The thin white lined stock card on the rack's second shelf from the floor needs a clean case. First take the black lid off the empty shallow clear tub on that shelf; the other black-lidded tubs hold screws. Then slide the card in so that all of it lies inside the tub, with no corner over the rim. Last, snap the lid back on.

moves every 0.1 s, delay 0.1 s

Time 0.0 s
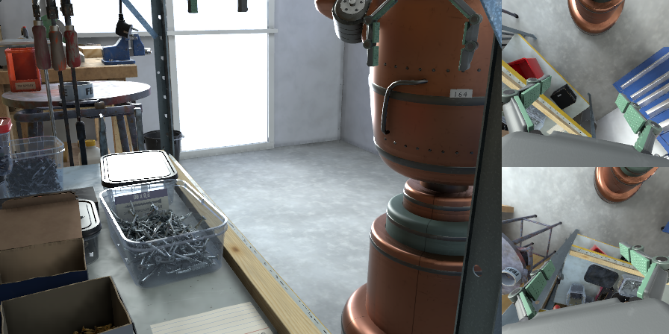C518 R475497550500600500583500444138e514440629 L564521453500600500583500444138e645470418

hold
L500501500
R500501500e498496501 Le501498501
Re497492502 Le502495502
Re495487503 Le503491503
Re495485504 Le504490503
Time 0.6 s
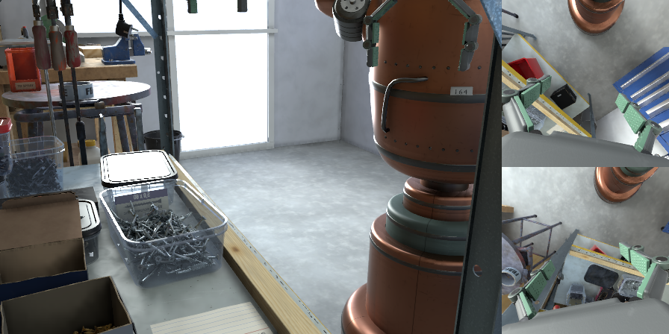C518 R475497550500600500583500444138e513438630 L564521453500600500583500444138e646469418

R501500500e494484504 Le504489504
R501499500e495486504 L501500500e504490503
Re497489503 L501499500e503492503
hold
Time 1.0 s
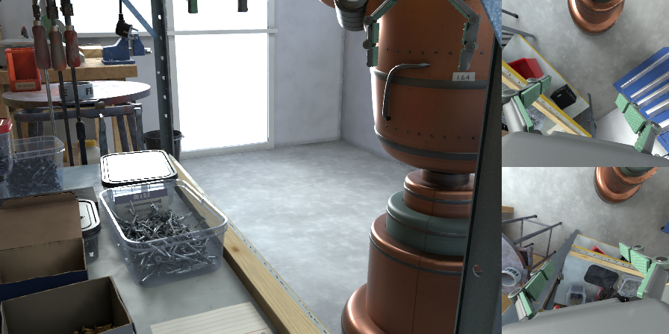C518 R475497550500600500583500444138e511434631 L564521453500600500583500444138e647466420

hold
hold
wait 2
L500499500
L497501500500501501500
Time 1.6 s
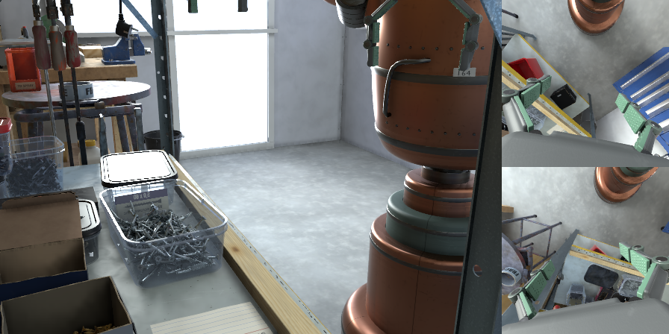C518 R475497550500600500583500444138e511433631 L564521453500600500583500444138e647465420

L492503499500503503500
L485505498501506506500
L477507496501509509500
L469509494501512513500
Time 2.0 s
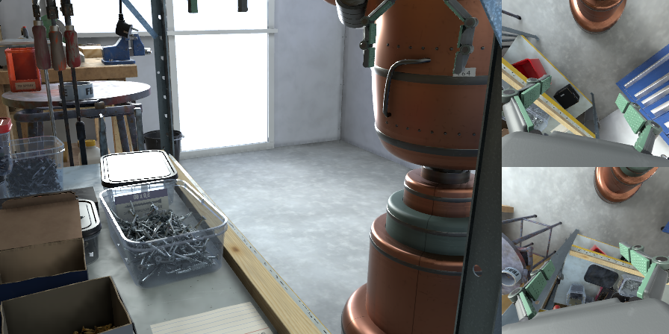C518 R475497550500600500583500444138e511433631 L560523453495600501580504440138e647467419

L462511493501515516500e500517497
L455511492499518519500
L450511490497521522500
L445510488495524525500
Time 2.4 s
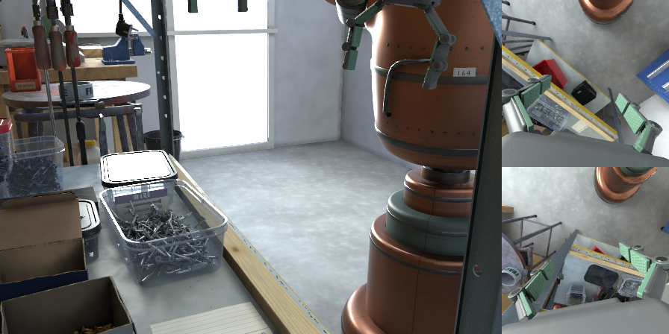C518 R475497550500600500583500444138e511433631 L547526450478597503566517427138e646473418

L441508486492527528500
L439505484488529531500
L438501483484531533500
L439498483479533535500e507546499
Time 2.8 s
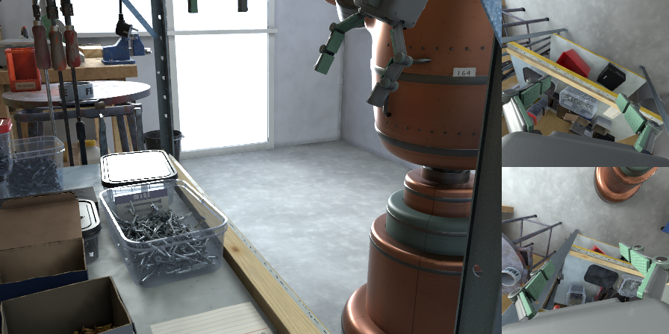C518 R475497550500600500583500444138e511433631 L531528446454589505539525411138e646482417

L442494483474533536500e508549500
L448491484469533537500e510553502
L454488487464533538500e511554504
L462486491459532538500e513555506
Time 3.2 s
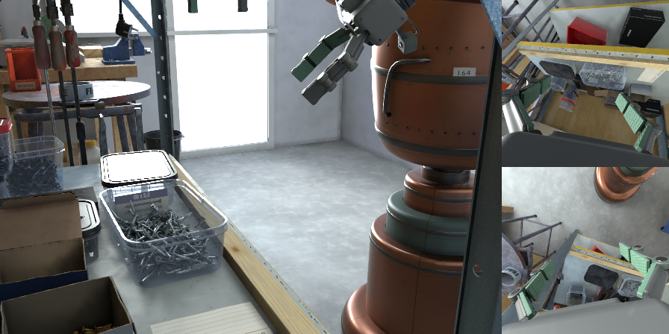C518 R475497550500600500583500444138e511433631 L513527441427568505498505400138e648495417

L470485496454530538500e514556509
L479486501450528538500e515557511
L488490504447525536500e516556513
L495495504445522533500e516554515
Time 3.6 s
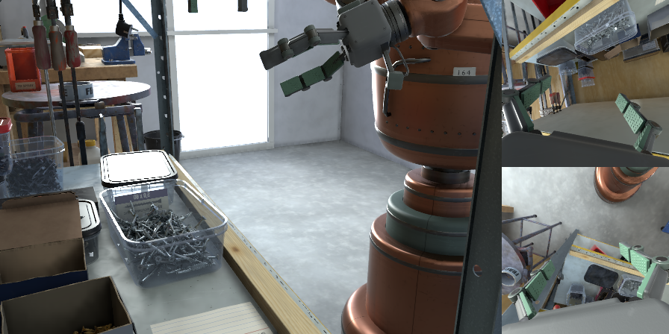C518 R475497550500600500583500444138e511433631 L503522439406534508474446420138e652515420

L502501502444518530500e516551517
L506507501443515527500
L510514501443512525500
L512522501444510522500
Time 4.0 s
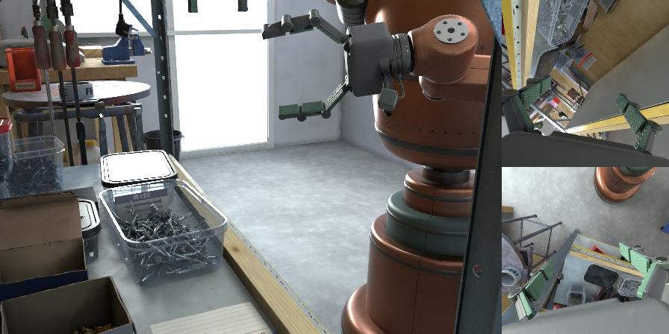C518 R475497550500600500583500444138e511433631 L503522440402513512484408464138e656525424

L513528501446508519500
L514533501448507516500
L514536502451506513500
L515538503455505511500e513527516
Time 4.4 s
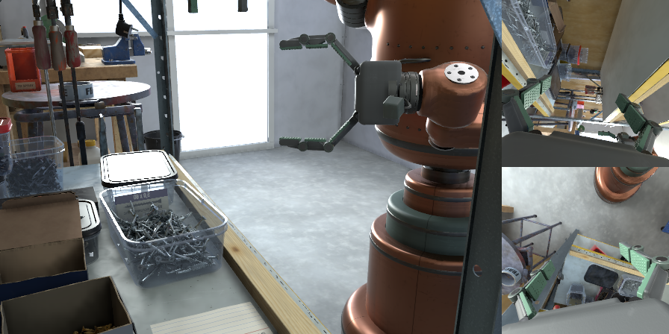C518 R475497550500600500583500444138e511433631 L507531440401501517503403523138e660537429

L515538505458505510500e512523514
L514537507462505509500
L514535508466505508500
L513533508470505506500
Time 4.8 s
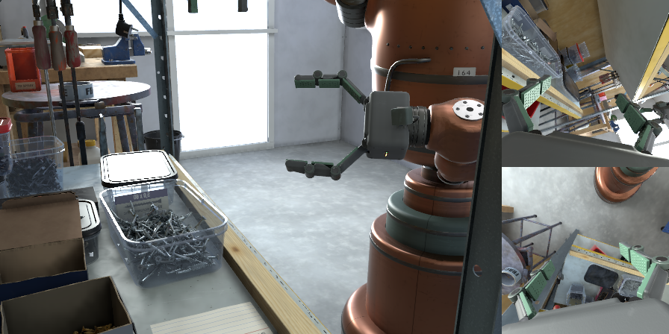C518 R475497550500600500583500444138e511433631 L512542441402500522515423563138e664545434

L511529508475504505500
L509524507480504504500
L507519506485503503500
L506513504489502502500
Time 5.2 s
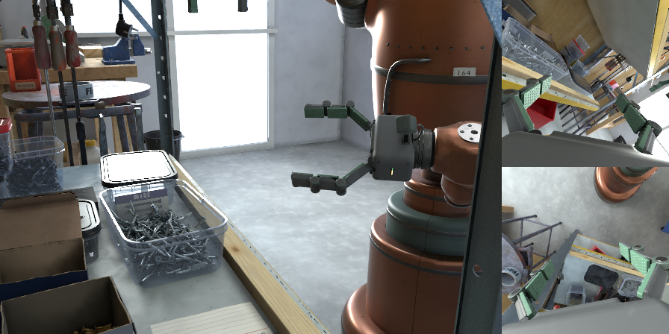C518 R475497550500600500583500444138e511433631 L515552444404501527522446581138e666551438

L504507503
hold
hold
hold
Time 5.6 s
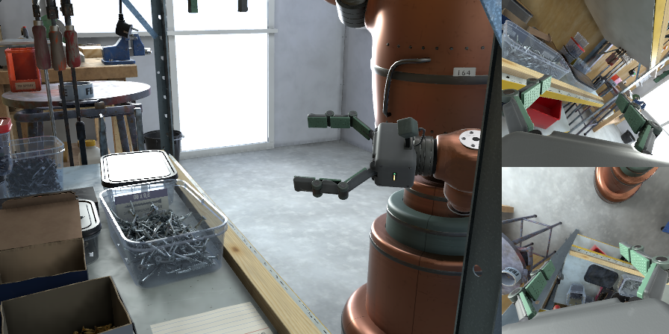C518 R475497550500600500583500444138e511433631 L516554445404501528523450584138e667551439

R500501500500500500460 L500501500
R498504498500499501460 L497501503499501500500
R496510495499497503460 L493501507497503500500
R491521490499493506460 L485503513493505501500
R487532484498490508460 L478504520489507502500
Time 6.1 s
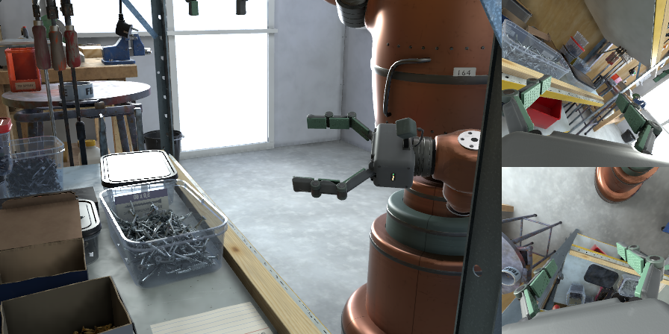C518 R474499549498600500584501445122e511433631 L515554446404502529525452584138e665551438

R481544477497485512460 L468506528485510504500
R477554472496482514460 L460508535481513505500
R474562469495480516460 L454510541478515505500e441489503
R473565466495479518460 L452511544477516506500e436486506
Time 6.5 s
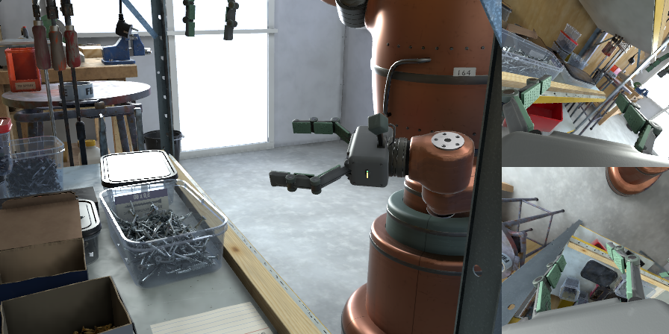C518 R469510543489599497589509456090e506436629 L507556453407503537534464587138e655551439

R473567465495478518460 L454514543478516506500
R474567464495478519460 L458518540480515506500
R474567464495478519460 L466523532483512505500
R475567464495478520462 L475526524487509504500
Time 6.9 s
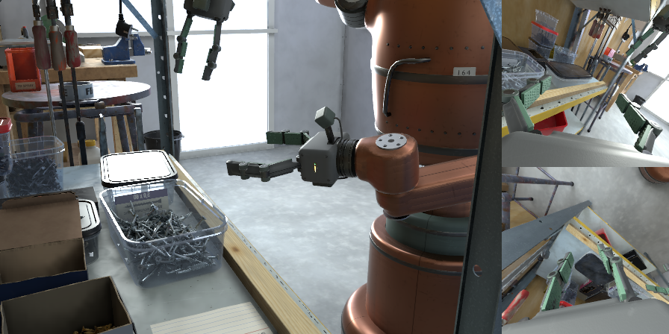C518 R459533531470595488594527479050e493449624 L491561467415508553552490585138e631547444

R479562464495480521500 L485526515
R486556465495482523500 L492524508
R496546466495485526500 L497519503
R505536467495488529500 L499514501499500500500
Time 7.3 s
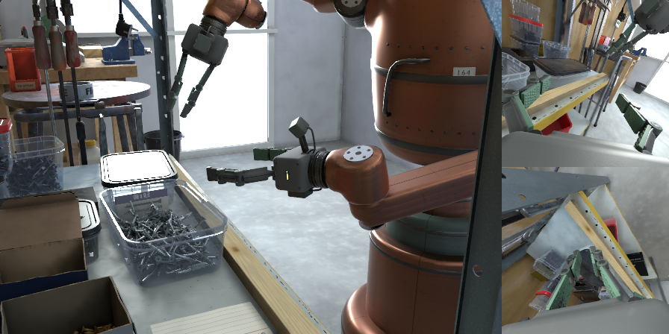C518 R453551522457587477590544495018e485465622 L486568472419510557557499582138e625547448

R516525467494491533500 L500508500
R524517467494494537500
R530511467494497539500
R534508467495499541500e508615450
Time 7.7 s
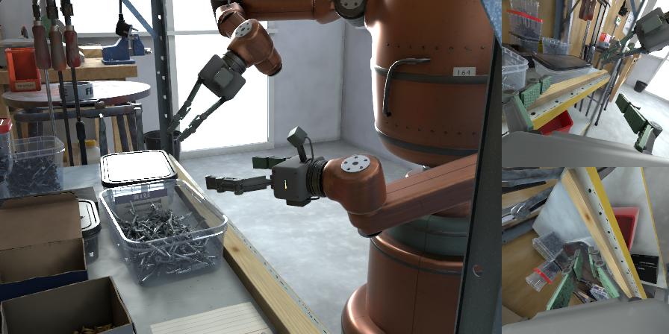C518 R455561512434568467571570503016e479497618 L485572472419511557557500582138e624549450

R535506468497501541500e514603441
R535506468499502541500e519588436
R531507470500503538500e523574441
R523509472500503533500e527563453 L500499500
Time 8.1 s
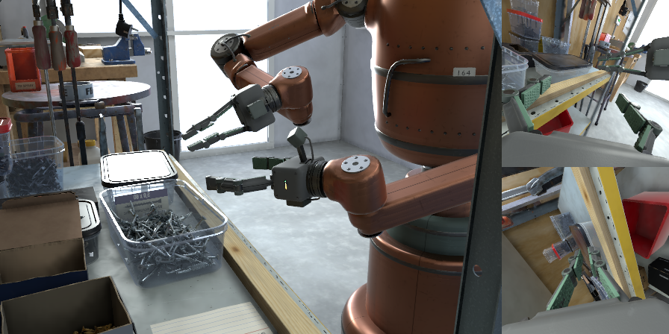C518 R465564502413534465536593500016e482530602 L485572472419511557557500582138e624549450

R511512476500503526500e527550468
R499514480501502519500e524538481
R489515485501501512500e516522491
R484514489
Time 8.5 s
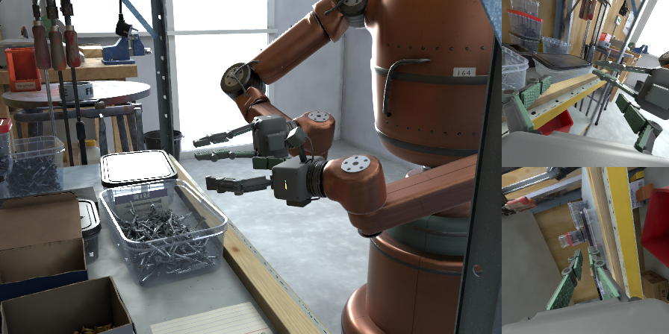C518 R469567494405505468505600499016e490547590 L485572472419511557557500582138e624549450

R484511493
R487508495
hold
R496502499
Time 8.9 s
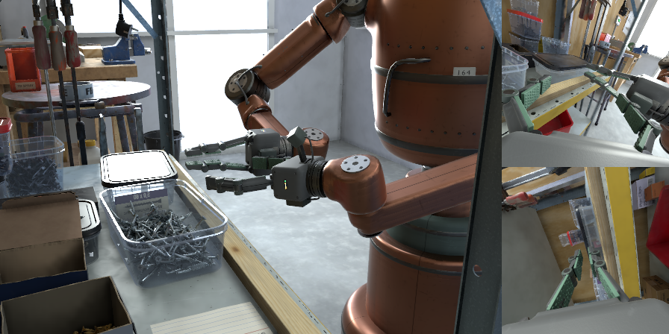C518 R465571491405500469500600500016e492550588 L485572472419511557557500582138e624549450

hold
hold
hold
hold
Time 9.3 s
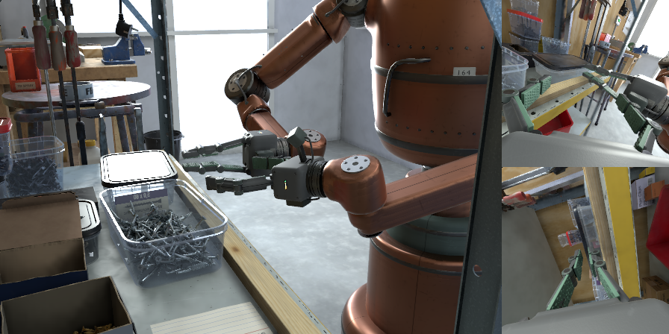C518 R464572491405500469500600500016e492550589 L485572472419511557557500582138e624549450

R499499500
R496499499
R492499498
R489500497
R487500497
R487500497
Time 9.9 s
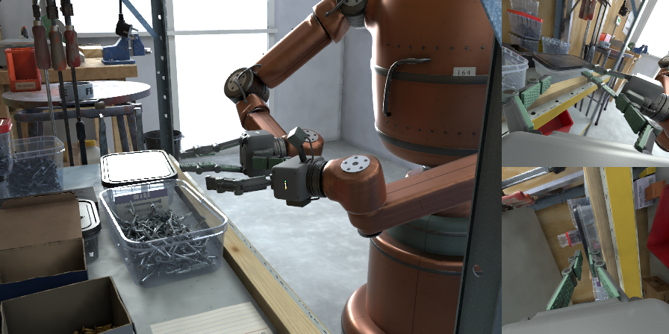C518 R461572490405500469500600500016e491549589 L485572472419511557557500582138e624549450

R488500497
R491500497
R494500498
R496499499
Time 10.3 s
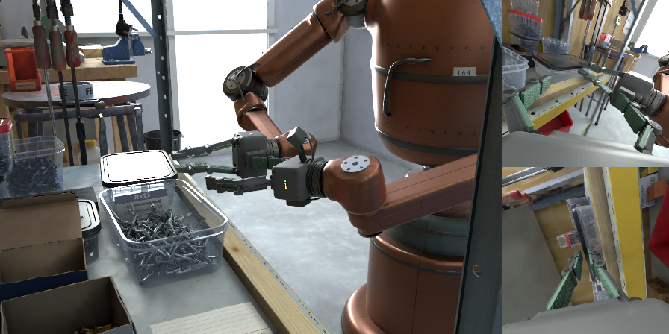C518 R458572489405500469500600500016e491548589 L485572472419511557557500582138e624549450

hold
hold
hold
R500500500500500500484
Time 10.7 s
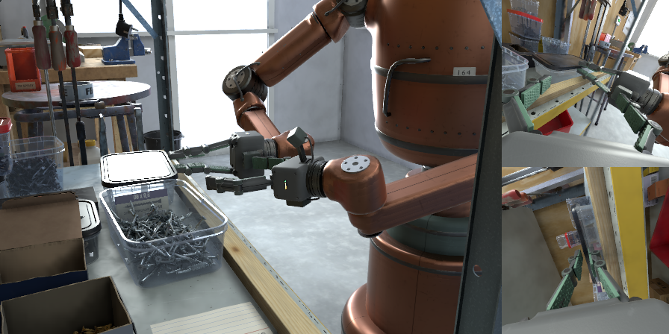C518 R457572489405500469500600500016e490548589 L485572472419511557557500582138e624549450

hold
hold
hold
hold
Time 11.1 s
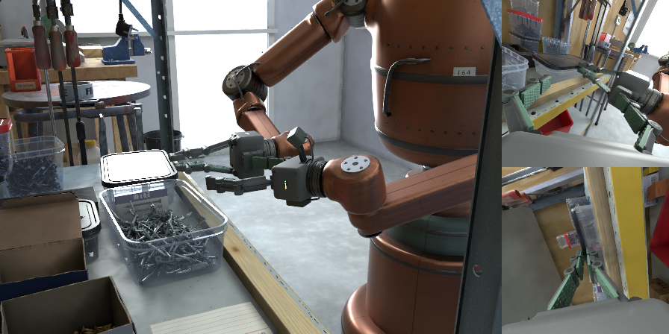C518 R457572489405500469500600500009e490548589 L485572472419511557557500582138e624549450

hold
hold
R500499500
hold
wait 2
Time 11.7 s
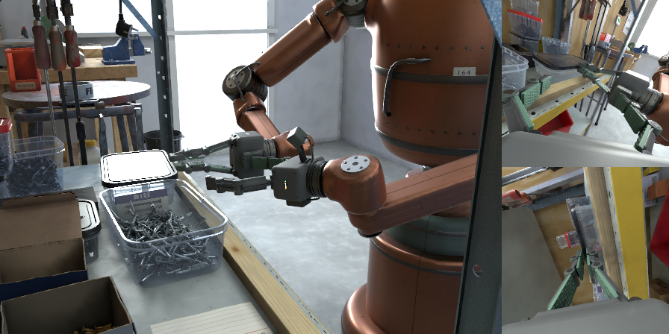C518 R457572489405500469500600500008e490548589 L485572472419511557557500582138e624549450

R501497500
R501493500
R502486501
R503481502
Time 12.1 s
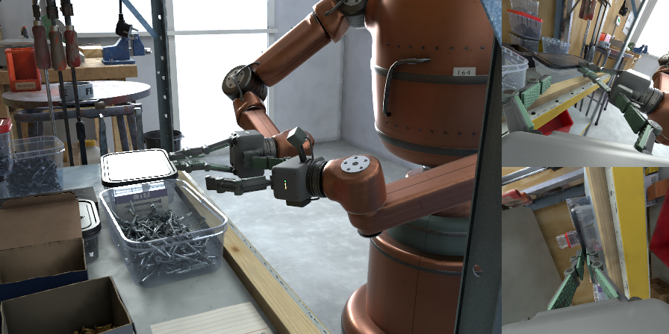C518 R457570489405500469500600500008e490547589 L485572472419511557557500582138e624549450

R505479506500497501500e491486510
R508481510500493501500
R510486516500487501500
R513491522499483501500
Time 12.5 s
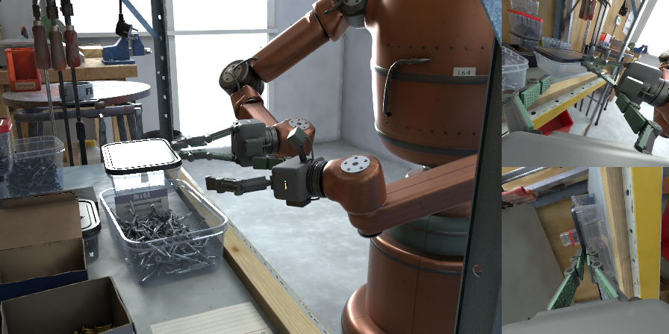C518 R459565491407500463500600500008e487542594 L485572472419511557557500582138e624549450

R514495525499480501500
R515498527500478501500
R515499526500478500500
R514500525500478500500
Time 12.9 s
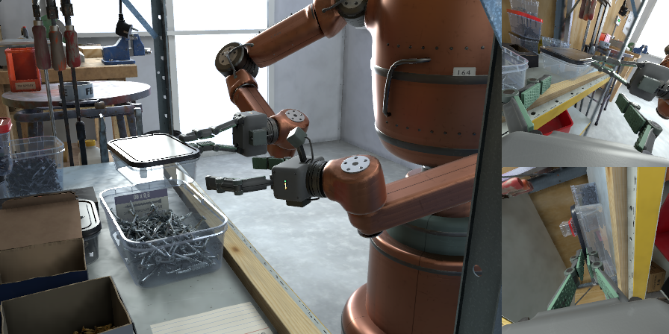C518 R463564499418499443500600500008e484529610 L485572472419511557557500582138e624549450

R513500525500478500500
R512500524500478500500
R510501522501480500500
R509503519501483500500
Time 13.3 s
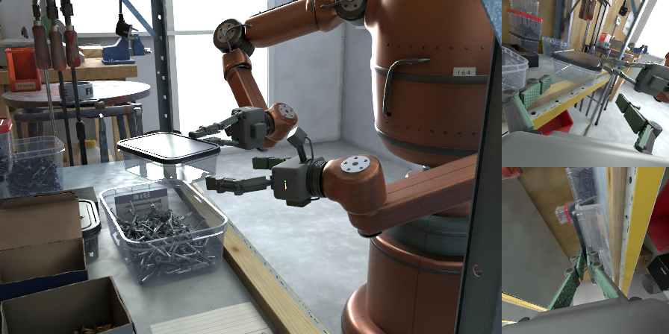C518 R466564506432500427500600499008e483516618 L485572472419511557557500582138e624549450

R506505514501488500500
R504507509500492500500
R502506504
R501505502
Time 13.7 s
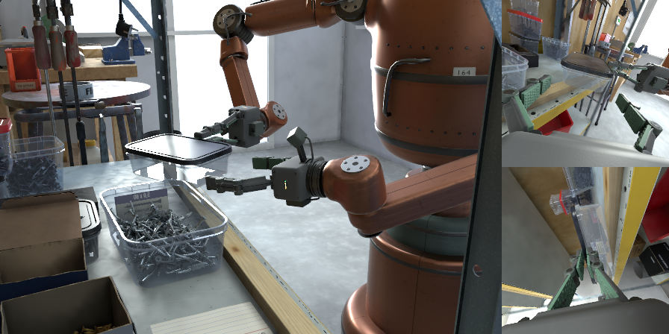C518 R468566510442500418500600500008e482506623 L485572472419511557557500582138e624549450

hold
R501501500
hold
hold
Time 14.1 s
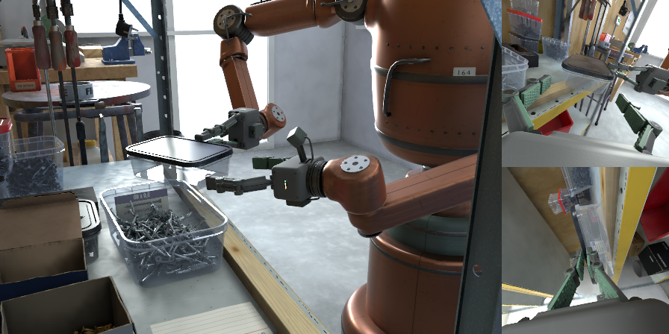C518 R468566511443500418500600500008e483506623 L485572472419511557557500582138e624549450

L497501503
L492503507
L484505514
L477507519
L469507524
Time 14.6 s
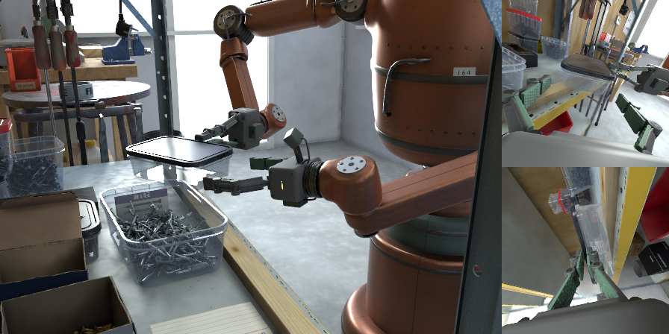C518 R468566511443500418500600500008e483507623 L483573474419511557557500582138e622549452

L464507527
L463506527
L465504526
L470504522
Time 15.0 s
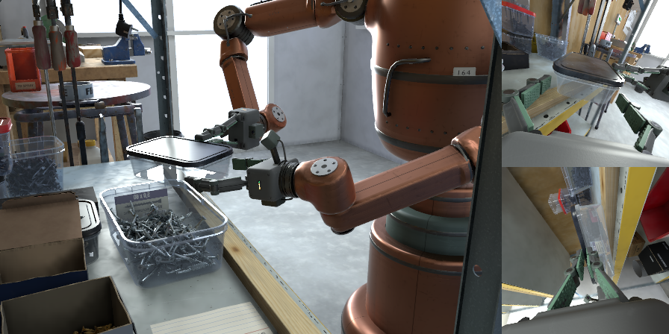C518 R468566511443500418500600500008e483507623 L471575482419510558558500582138e607547464

L476503517
L483502512
L489501507
hold
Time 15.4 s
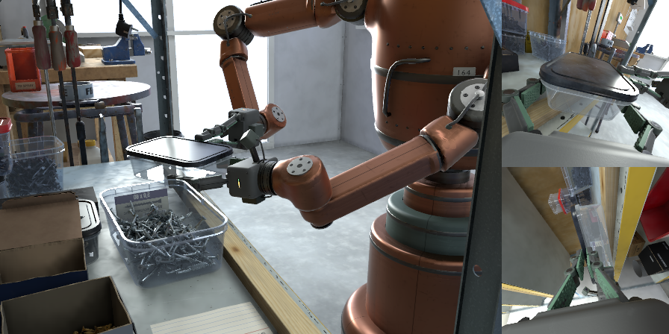C518 R468566511443500418500600500008e483507623 L464576487419510557558500582138e600544471

hold
hold
L500499500500500500467
hold
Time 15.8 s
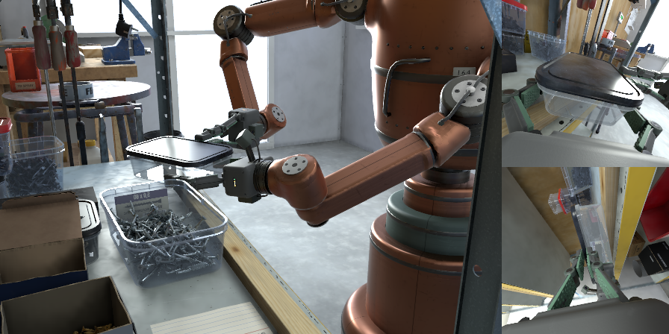C518 R468566511443500418500600500008e483507623 L463576488419511557557500582138e598543474

hold
hold
hold
hold
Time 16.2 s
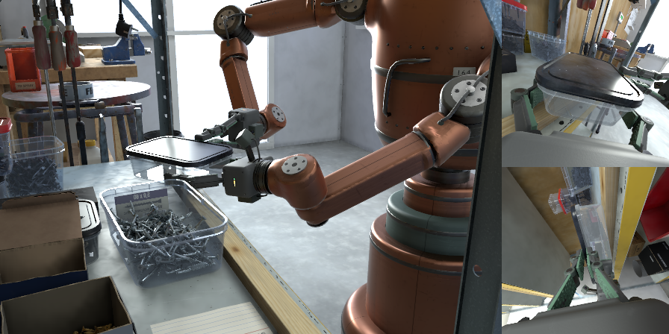C518 R468566511443500418500600500008e483507623 L463576488419511557557500582125e598543474

hold
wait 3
R500499500
R500497500
R500494499e498494498
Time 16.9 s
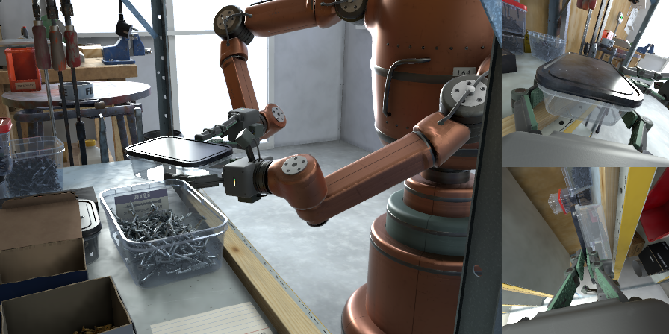C518 R468566511443500418500600500008e483507623 L463576488419511557558500582125e598543474

R500491499e498492499
R500490499e498492498
R500491499
R499493499
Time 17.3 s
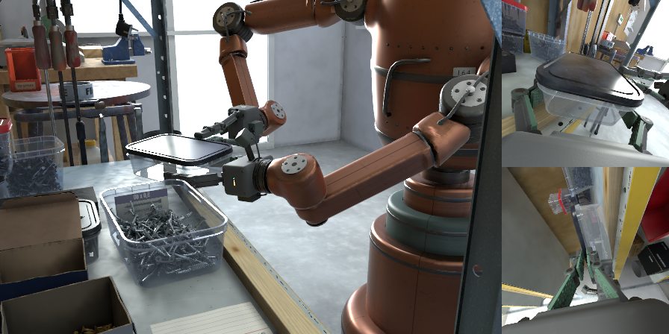C518 R468564510443500418500600500008e482504623 L463576488419511557557499582125e598543473

hold
hold
R500499499 L501500501
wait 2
R500497500 L501500501500500500513
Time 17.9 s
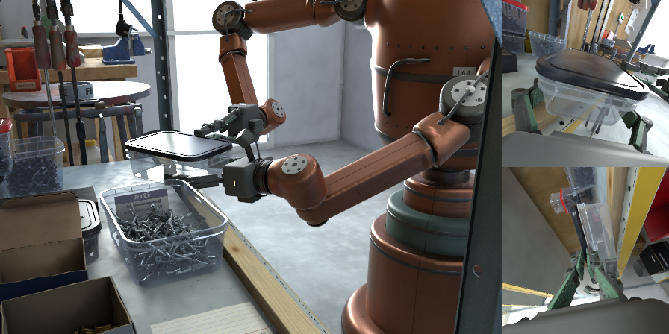C518 R468563510443500418500600500008e482503623 L463576488418510557557500582125e598543474

R502494500
R507491504498499501500
R515488510497498503500 L503499498
R526487518494496504500 L509499494
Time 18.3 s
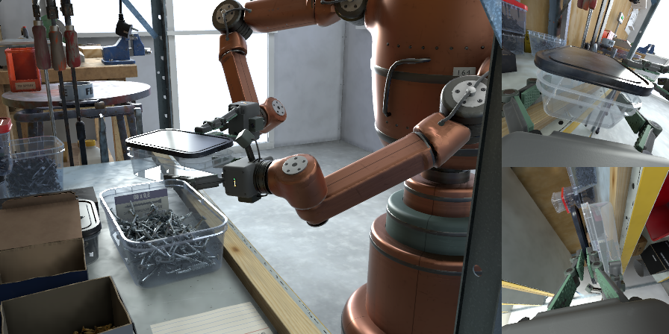C518 R469562511443499418500600499008e482503623 L463576488418511557557500582138e598543474

R535487524492495506500 L515498489
R545489530489494507500 L525498482
R551491534487493508500 L532495477
R553495536487493508500 L535488475499500499500e544506453
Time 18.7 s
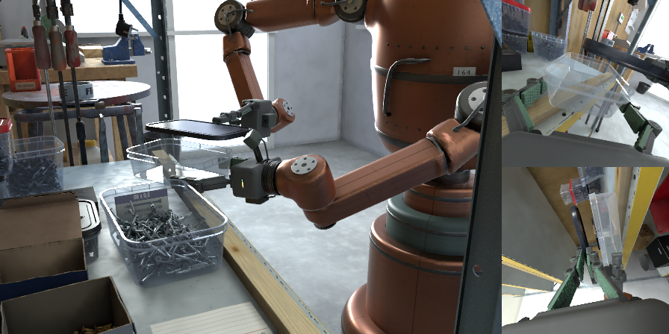C518 R482558520448487415493599489008e484504627 L469576484418511557557499582138e606547465

R553498536487492507500 L534479475498500498500
R550501534487493507500e510527508 L527466479496501496500
R545503531488493506500e509526505 L519456482495501493500
R536503524490495505500 L510450479494500491500
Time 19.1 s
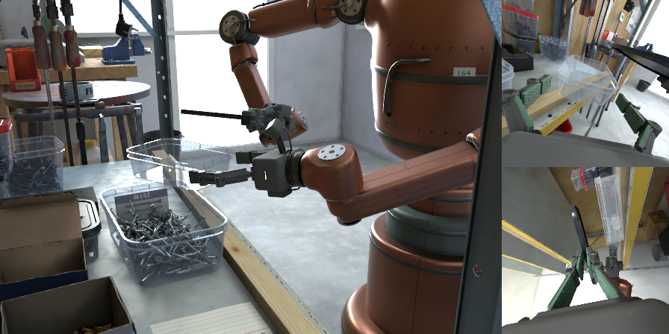C518 R496557529456474414488597477008e487509630 L477569477418515556557500583138e616546453

R526503518 L504452471493499489500
R515502510496498502500 L501462457492497488500
R508501505 L499472445492496488460
L498481435492495488460
